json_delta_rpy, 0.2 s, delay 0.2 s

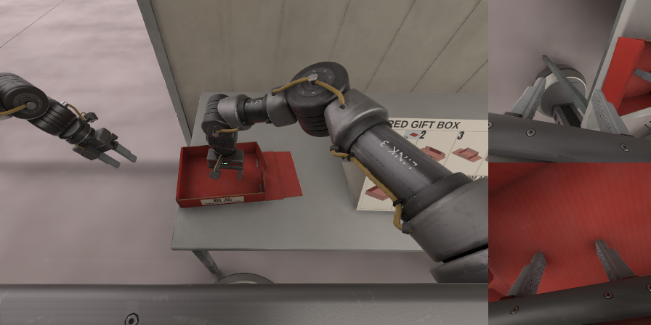R 510 56 815, 0 0 -100, 7 100 0, 72. L 509 384 903, 0 -42 -91, -1 -91 42, 66. Base. Head 0 55. Camera 119 -1 1448, 58 0 -82, 0 -100 0

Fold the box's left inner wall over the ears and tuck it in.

{"right": {"position": {"x": 0.0, "y": 4.2, "z": 0.2}, "rotation": {"roll": 0.5, "pitch": -1.3, "yaw": 7.4}}}
